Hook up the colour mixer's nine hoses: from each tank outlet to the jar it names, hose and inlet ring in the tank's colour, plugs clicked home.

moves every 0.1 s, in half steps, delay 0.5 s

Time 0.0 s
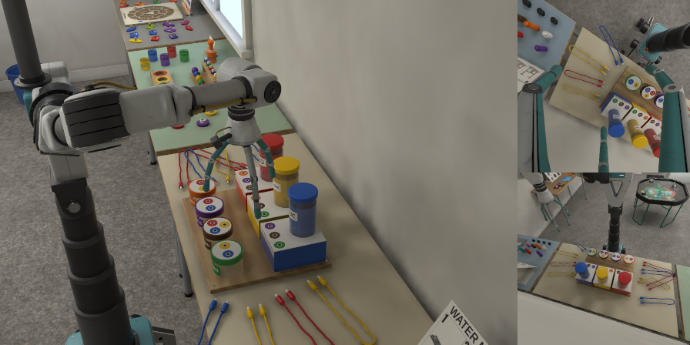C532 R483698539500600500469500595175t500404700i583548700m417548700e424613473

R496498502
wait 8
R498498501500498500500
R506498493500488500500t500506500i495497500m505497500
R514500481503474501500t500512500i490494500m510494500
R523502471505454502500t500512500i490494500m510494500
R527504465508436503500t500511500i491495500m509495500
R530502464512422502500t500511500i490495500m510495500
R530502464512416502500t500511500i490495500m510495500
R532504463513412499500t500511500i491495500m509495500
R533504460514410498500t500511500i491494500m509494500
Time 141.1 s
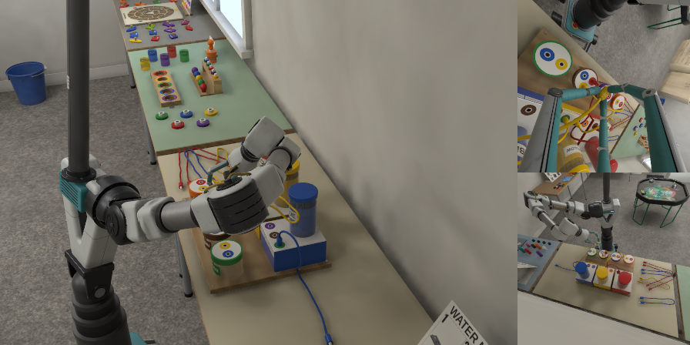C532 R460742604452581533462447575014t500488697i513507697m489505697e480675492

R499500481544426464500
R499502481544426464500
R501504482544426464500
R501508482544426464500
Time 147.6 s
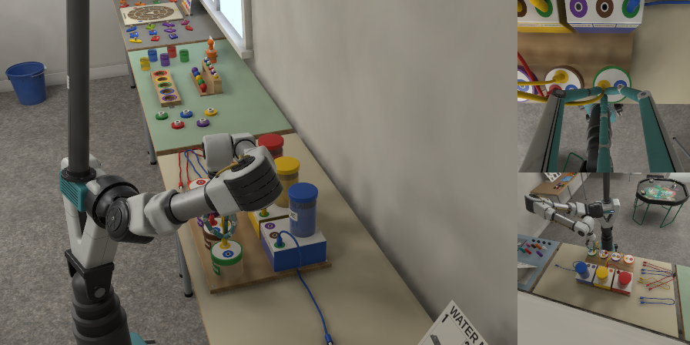C532 R463771590500600500477500403004t500490698i506504698m494504698e488672509

R499526498
R500528496
R500528496
R498524496
hold
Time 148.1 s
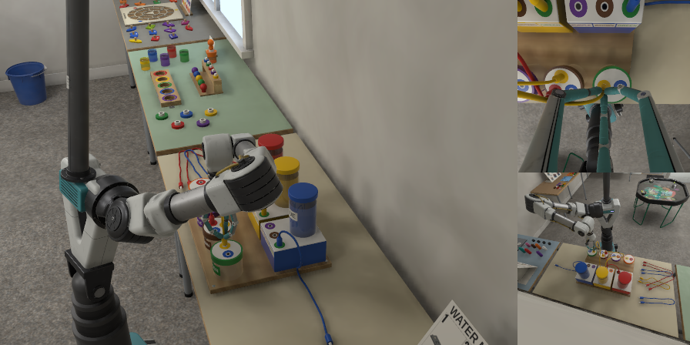C532 R463771590500600500477500403005t500489699i506504698m494504698e488672509

R499520498
hold
hold
R497506499
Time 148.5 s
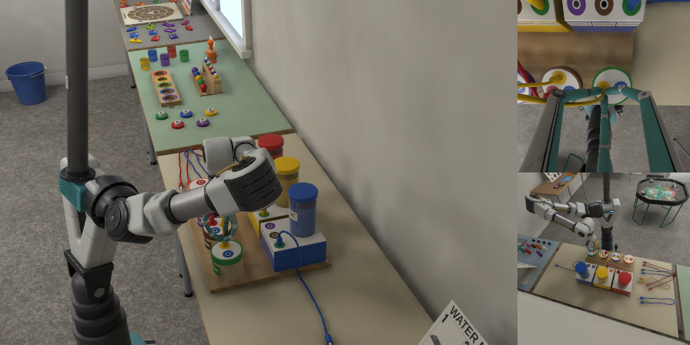C532 R463773589500600501477501403006t500490698i507505698m493506698e488672509

R496494502i494495498
R496486502t500503500i497497499m503496499
R496480502t500498500i503500500m498500500
R496476502t500490501i510505501m490504501
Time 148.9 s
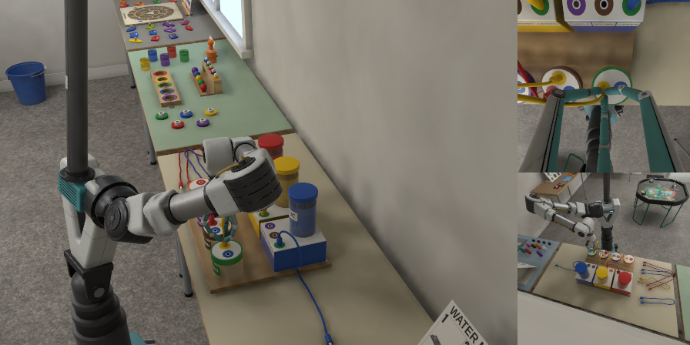C532 R463773589500600501477501403006t500490698i507505698m493506698e488673509

R496474502t500495501i506503501m494503501
R496462502t500493501i508504501m492504501
R496444502t500491500i509505500m491505500
R496414502t500486500i513507500m487507500
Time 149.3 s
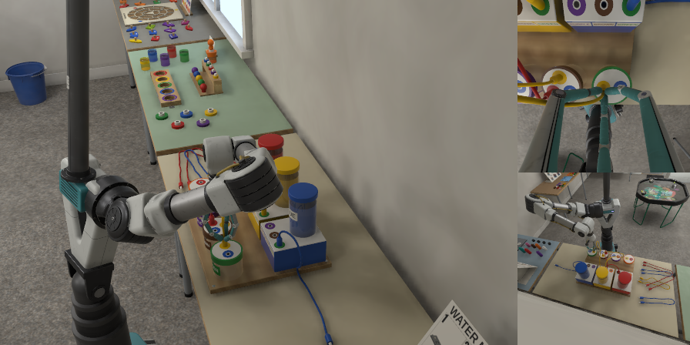C532 R463772589500600500477500403005t500490699i507505698m493505698e488672509

R496390502t500489500i510506500m490506500e476486473
R496368502e472482475
R496356502e469476478
R496350500e467470483
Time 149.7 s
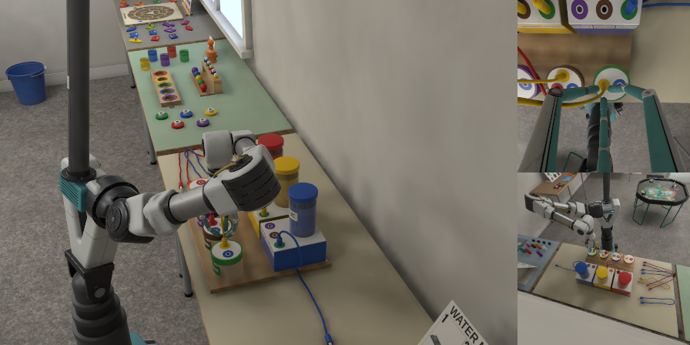C532 R463767589500600500477500403023t500482700i515509699m485509699e487671508

R496348500e466466492
R496348500e467464499
R504354498497500499500t500503500i498499500m502499500e468464502
R532388482495502498500t500508500i493496500m507496500e482484494
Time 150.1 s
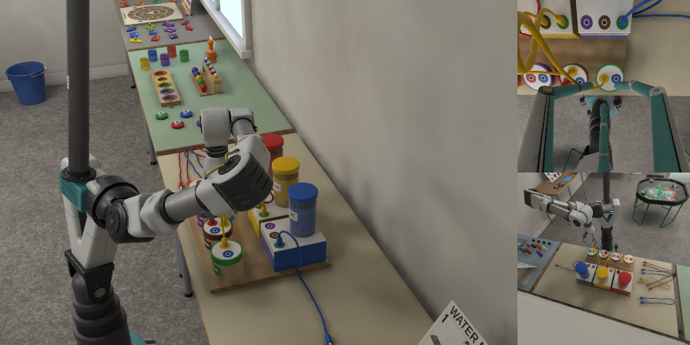C532 R463751590500600500477500403049t500469700i527515699m473515699e482667504

R567430463492506497500t500502500i498499500m502499500e498508486
R601470447490512496500t500508498i489494497m511494497e510528476
R622492438487516495500t500504500i498499500m502498500e504524474
R629502435484516492500i497498501m503498501e482498477
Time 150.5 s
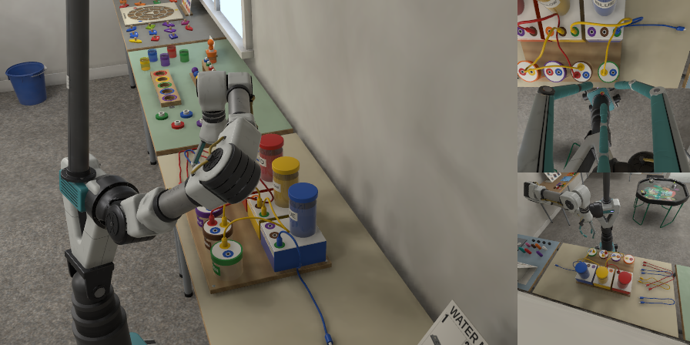C532 R463722590500600500477500403050t500469700i527516699m473516699e476661502

R628502433483516490500t500499500i502501501m499501501e464476482
R628502432485516489500t500508498i489493497m511494497e469478489
R628502432485516489500t500501500i498499500m501499500e477480497
R631504430485514491500t500505499i494496498m507496498e491490504
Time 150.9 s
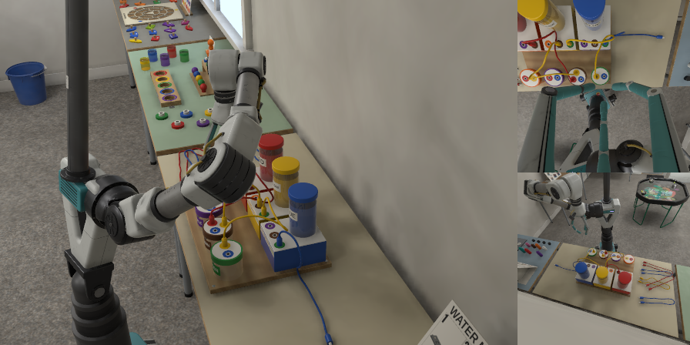C532 R475711583502600496473497404032t500476699i519511698m481511698e474660500

R632504432487512490500t500497502i505503502m495503502
R629504431487512490500t500498501m497502501
R630504433486514488500
R630504433486514488500
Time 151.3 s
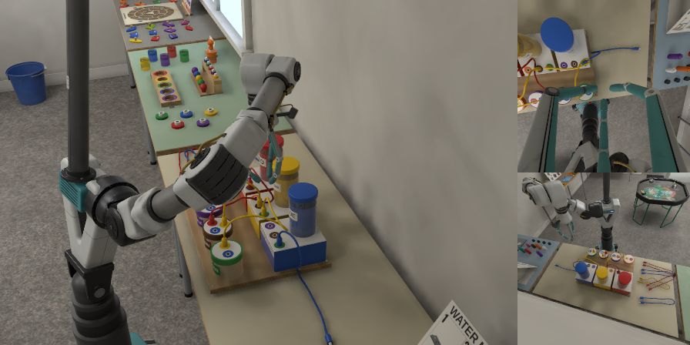C532 R498711571505599487464490407021t500482698i514508698m486508698e470658497

R628502433486514488500
R629502431486512488500
R630504433486514488500
R630502433486514486500
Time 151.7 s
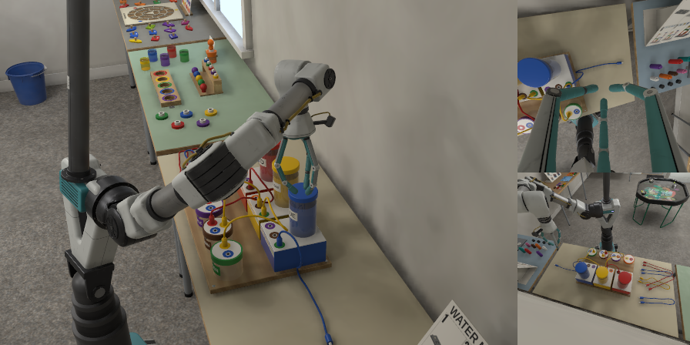C532 R521712559507598479456485412027t500480700i517510699m483510699e470657498

R626504434486514486500
R619502437488512486500
R609502444488510488500e553536554
R593500453491508489500e550540548
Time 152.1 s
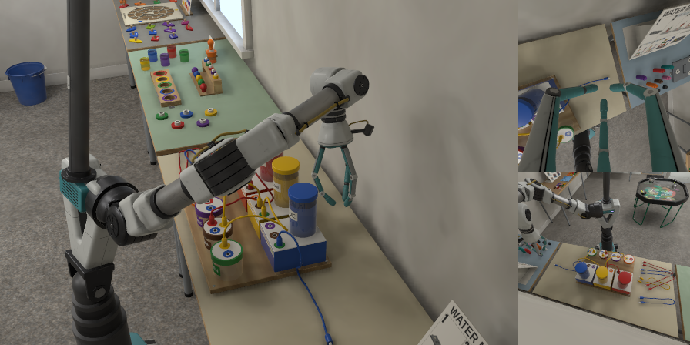C532 R544713547510595471448481417028t500480700i518510699m483510699e474657503

R573502463
R551500472495502493500
R534498482
R519496488
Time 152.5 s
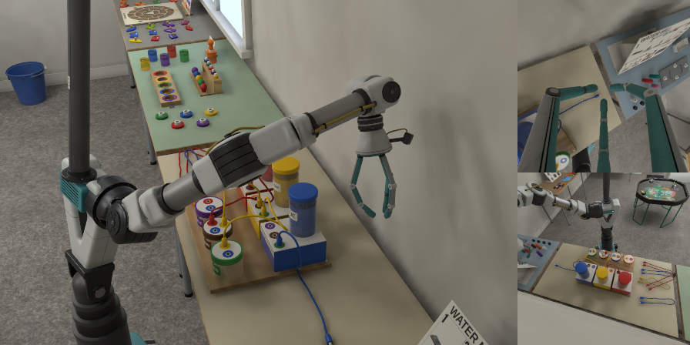C532 R567714535513592463440478423028t500480700i518510699m483510699e480659513

R508496494499500498500
hold
hold
hold
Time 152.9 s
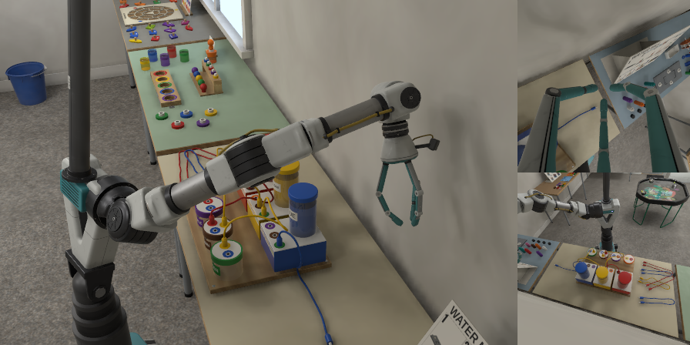C532 R580715528516590460436478426028t500480700i518510699m483510699e487664520

hold
hold
hold
R494498500
hold
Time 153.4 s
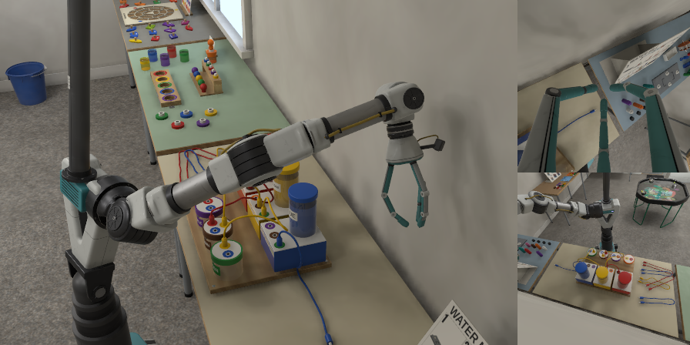C532 R582714527516590459436478426028t500480700i518510699m483510699e488665522

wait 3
B499507496
B497519489
B495534482
R485486511 B493546476
B492556470
B492561466
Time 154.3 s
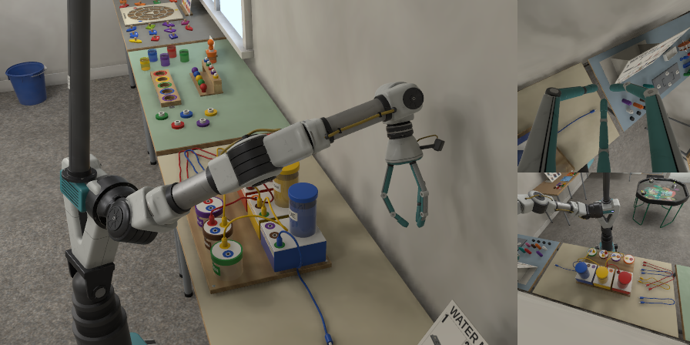C532 R582714527516590459436478426028t500480700i518510699m483510699e488665522

B491563465
B491561466
B492557468
B493550471
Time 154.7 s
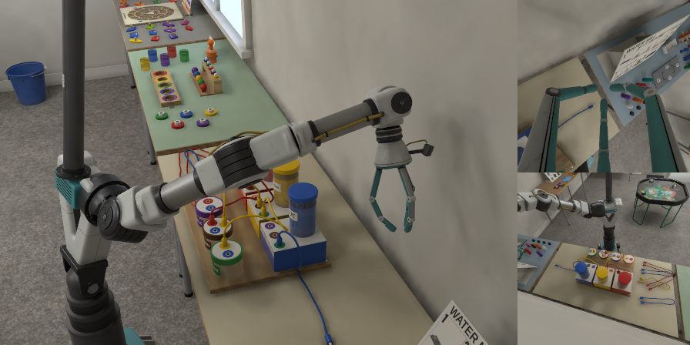C532 R572715524514590459433478429028t500480700i518510699m483510699e476664524

B494540477
B496528484
B498514491
hold
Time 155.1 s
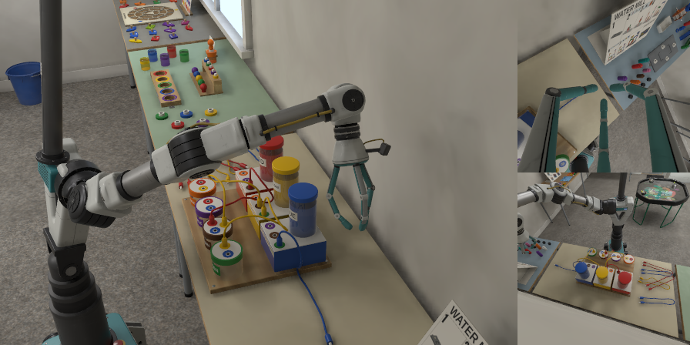C532 R545714524510590457426478436028t500480700i518510699m483510699e452664532

hold
hold
hold
hold
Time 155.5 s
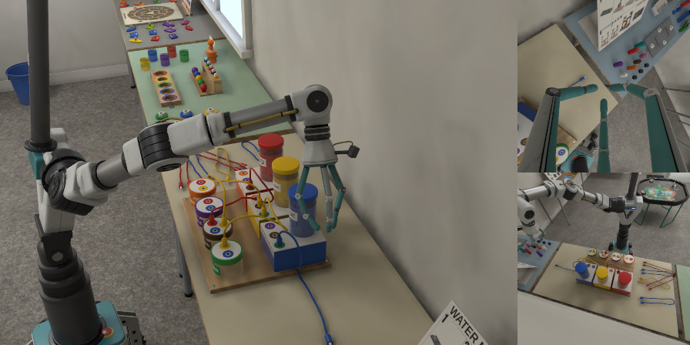C532 R529714524507590456422478442028t500480700i518510699m483510699e437666538

hold
hold
hold
hold
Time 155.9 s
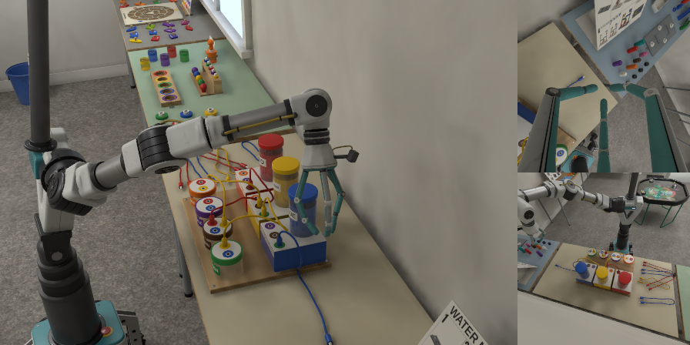C532 R529715521507590457421478442028t500480700i518510699m483510699e436666538

R496500500
R494518502
R494540502
R496572502
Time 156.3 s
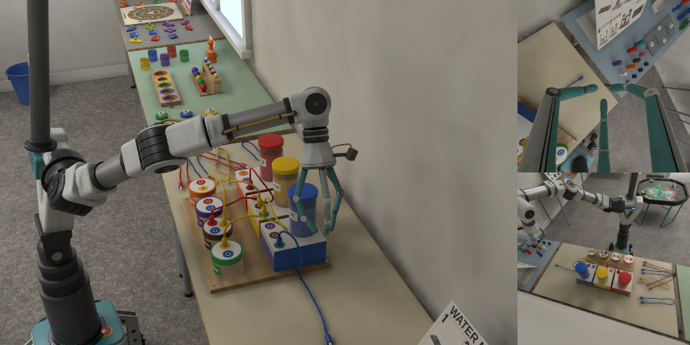C532 R528714523507590456421478442028t500480700i518510699m483510699e435665538

R496596502
R496616502
R494626502
R494632502
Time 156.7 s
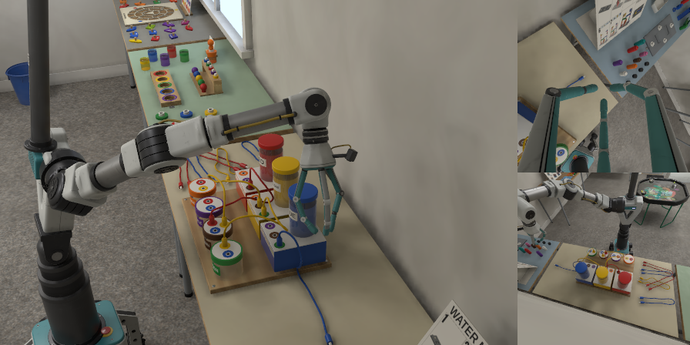C532 R528716523507590456421478442028t500480700i518510699m483510699e435665538

R495634504e518554475
R494634502e521558478
R494634502
R494632502
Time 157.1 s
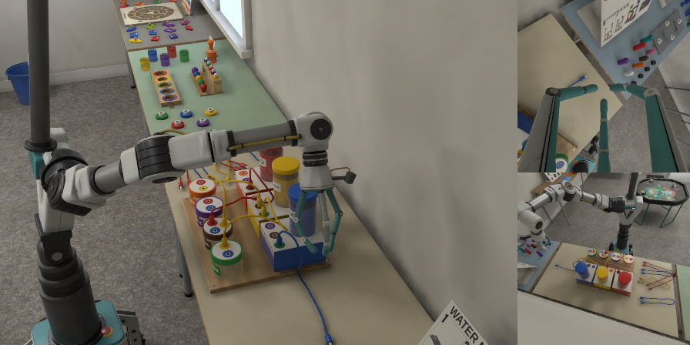C532 R528733523507590456421478442028t500480700i518510699m483510699e435669533

R495632504
R497624503
R496614502
R496594502
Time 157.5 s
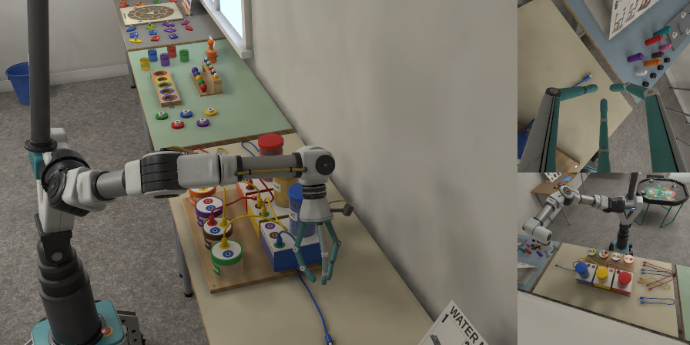C532 R528757523507590456421478442028t500480700i518510699m483510699e437676528

R494574502
R494552502
R494536502
R496520502
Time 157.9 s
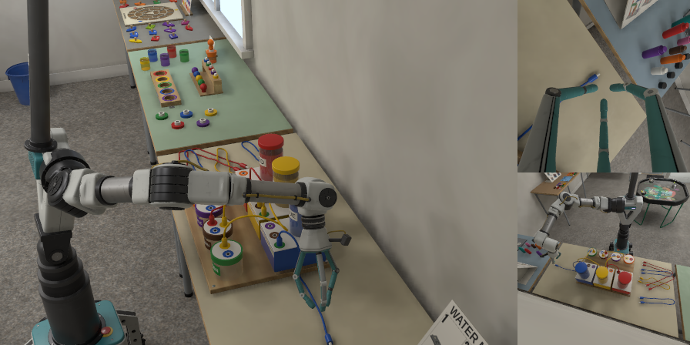C532 R528777523507590456421478442028t500480700i518510699m483510699e441684528

R496510502
hold
hold
hold
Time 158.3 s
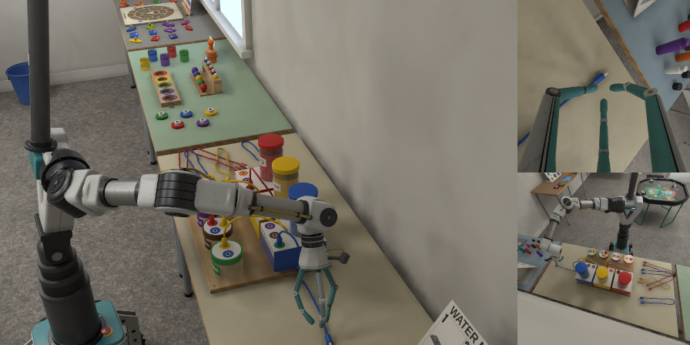C532 R528792523507590456421478442028t500480700i518510699m483510699e444690529

hold
R517510493500498500500
R534524488
R532534489500496500500
R518532492
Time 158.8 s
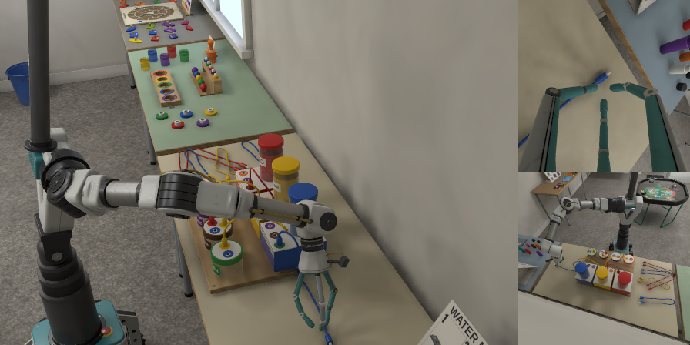C532 R528795523507590456421478442028t500480700i518510699m483510699e445691529

R503524497
R497516499
R497510499
R496504495
R498504490
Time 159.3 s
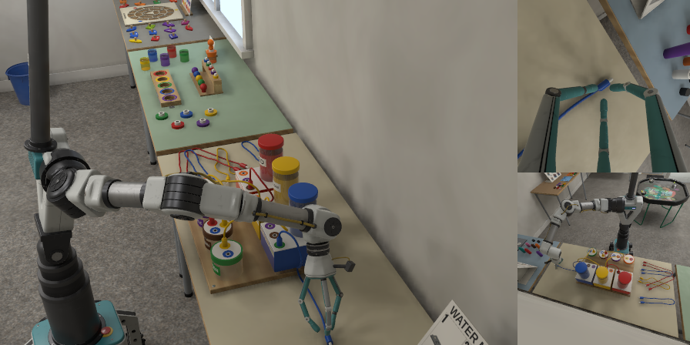C532 R532799522507590457422478441028t500480700i518510699m483510699e447695532

R496504486t500501500i498498500m501500500
R499504487496500500500t500504499i496497499m504498499
R497504488488500498500t500507498i491494497m509495497
R498504490483500496500
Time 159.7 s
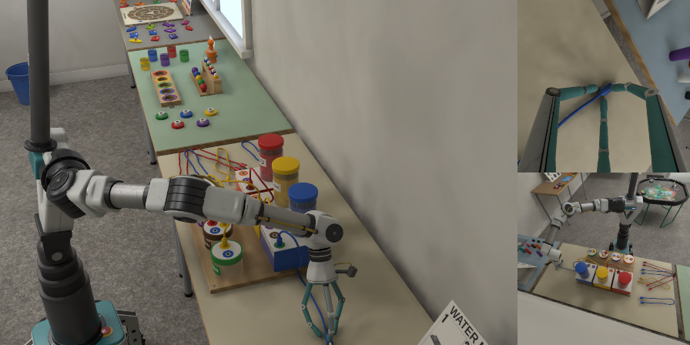C532 R533802522508590457422478441029t500480700i519512699m483510699e448697533

R496502495480500498500t500505499i492495499e516512528
R497500497479500496500i494496499m504497499
R497500497481500497500t500504499i494496499m506497499
Rt500505498i493496498m508496498
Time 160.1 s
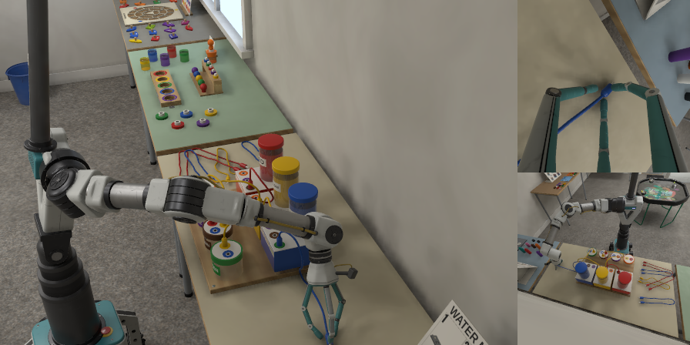C532 R533802520508589456422478441027t500481699i519512699m484510699e448697533

Rt500506498i491495497m509496497
Rt500507498i490494497m510495496
Rt500505499i491495498m508496497
Ri491495497
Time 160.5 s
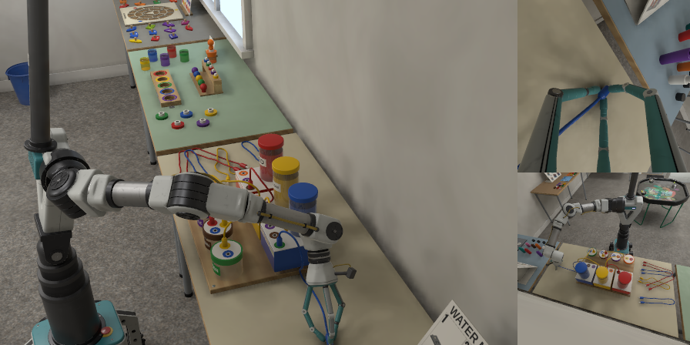C532 R534803518510584446422473443017t500486698i514508698m488506697e450697537

Rt500506498i490494497m510495497
Rt500508497i488493496m512494496
Rt500509497i487493495m512494495
hold
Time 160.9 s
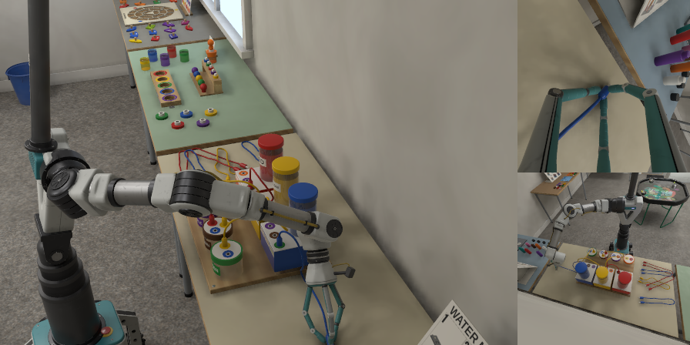C532 R534803517510581442422471445015t500487698i514508698m489506698e451697538

hold
R496476502t500515494i479488491m520489491
R494450502i477488490m521488490
R493414505t500516494i477487490m522487490
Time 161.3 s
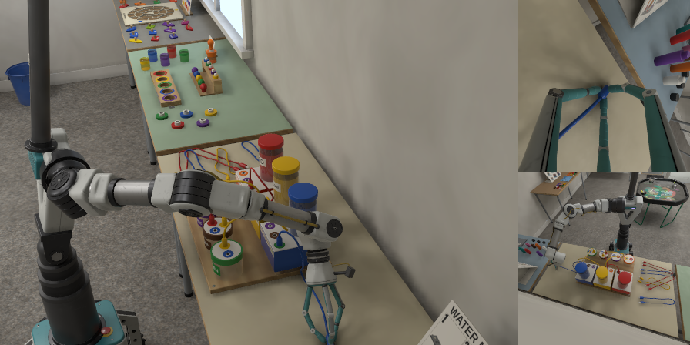C532 R534803517510581442422471445015t500487698i514508698m489506698e451697538

R489386509t500512496i481490493m518489492
R486366512499502498500
R479354517499504498500
R471350523502508495500i482489492
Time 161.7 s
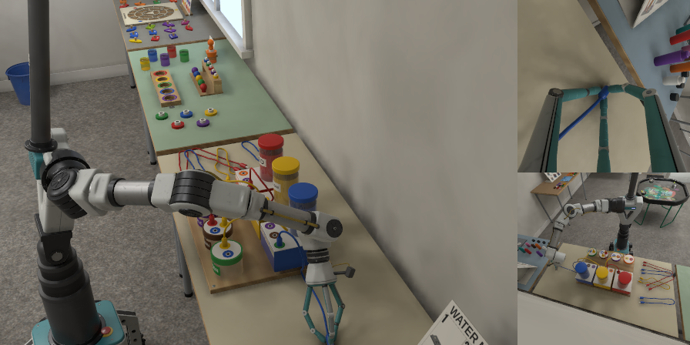C532 R534802517510581442422471445014t500488697i513508698m490506697e451697538

R462352529504512490500e456438477
R453358537510522478500
R441364546515532468500
R430382555522544458500
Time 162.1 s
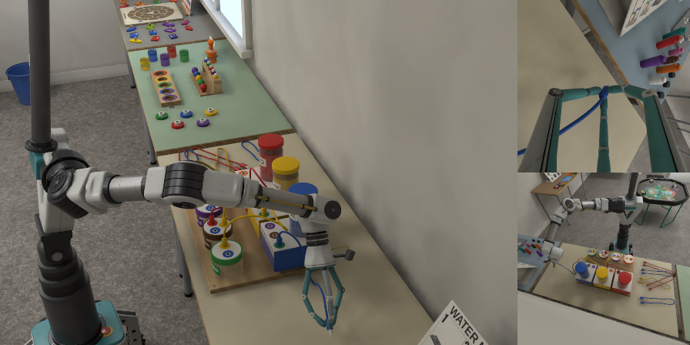C532 R533786518511581443422471445013t500488697i512508698m490506697e446687536

R420400564529554449500
R412426569533560445500t500515495i478488490m522487490
R407446573538564445500t500517493i475486488m525485488e428486437
R402466578540566446500t500520492i472484486m528484486e435498438
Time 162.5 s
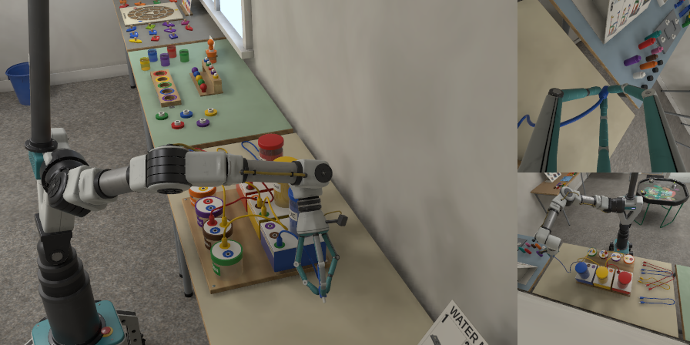C532 R528761523512582444417478449013t500488697i513507698m490506697e438674531

R402478582544566449500e440506440
R398490584546566450500t500516494i476487488m524486488e447512446
R398496584548566454500t500518493i473485487m526485487
R399506581551566457500t500516494i476487489m524486488
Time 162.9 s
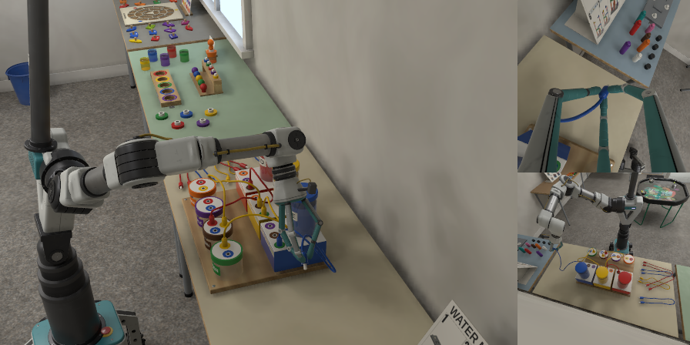C532 R516743534522585453404510474013t500488697i512507698m490506697e424665522

R401512580554566458500t500518493i474485487m526485486
R404520577556566462500t499516494i476486489m524486488
R410530575558566463500t499511496i482490492m518489492
R411548572558564467500
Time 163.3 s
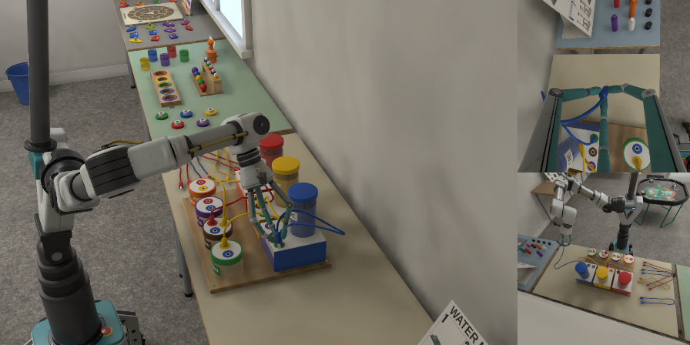C532 R500739548533587464411541517012t500488697i512507698m490506697e412664512

R413566571557558470500
R422582563544544480500t499512496m518490492
R439592551530528488500t499512496
R459588537t499512496
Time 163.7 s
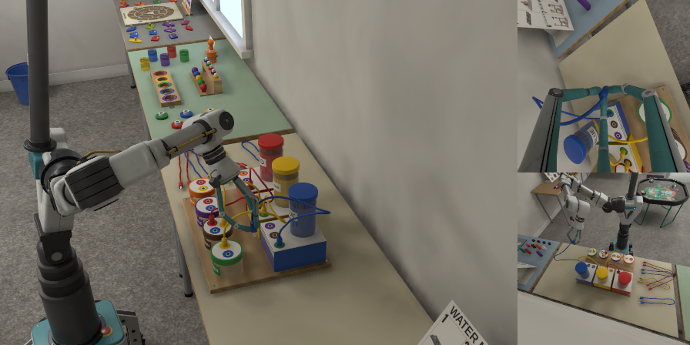C532 R484741562545586476438549562012t500488697i512507697m490505697e405666505

R475578523t499512496
R486558512t499512496
R492540506t499512496
R494522502
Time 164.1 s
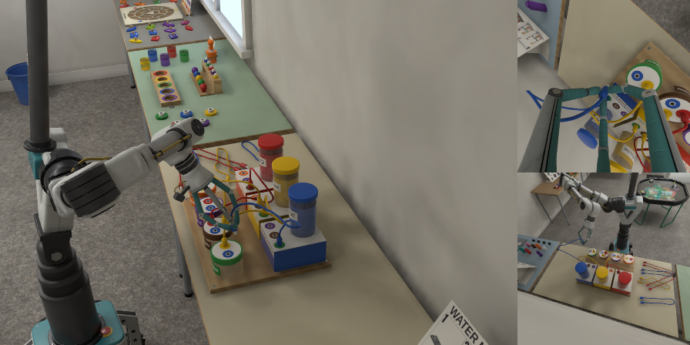C532 R472749573553583485469535589013t500488697i512507697m490505697e404668503

R496512502
hold
hold
hold
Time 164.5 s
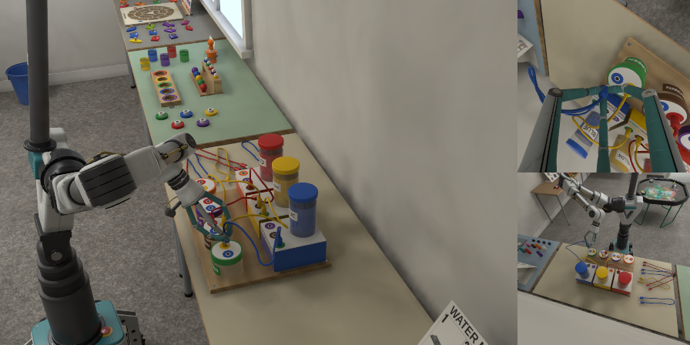C532 R465765579555583488479528594013t500488697i512507697m490505697e412667509

hold
hold
hold
R499496503
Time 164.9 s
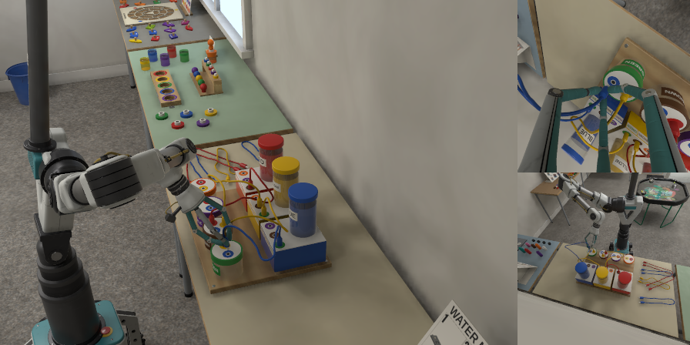C532 R465769579555583488478527594013t500488697i512507697m490505697e414668509

hold
hold
hold
Rt499512497i482489492
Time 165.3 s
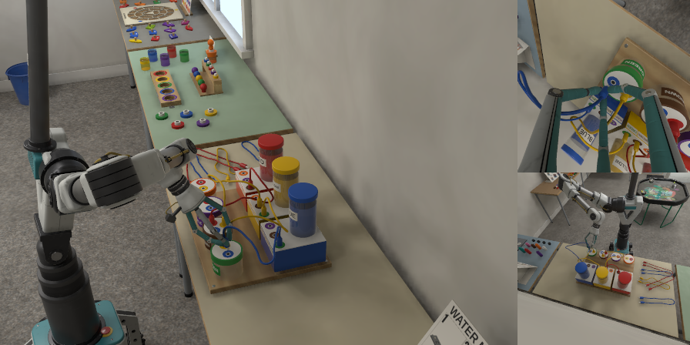C532 R465769579555583488478527594013t500488697i512507697m490505697e414668509

R502500504503500507500
R506502504505500517500
R510504504506500526500t499512496
R510506502505500528500t499512495
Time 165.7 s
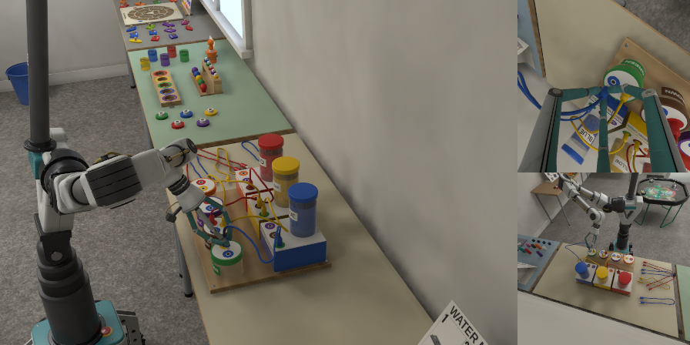C532 R465769580555583488478527594013t500488697i512507697m490505697e414668509

R506508504503500523500t499513495
R502510504t499512496
R499510503t500516495i480488492m520489492
R498510501
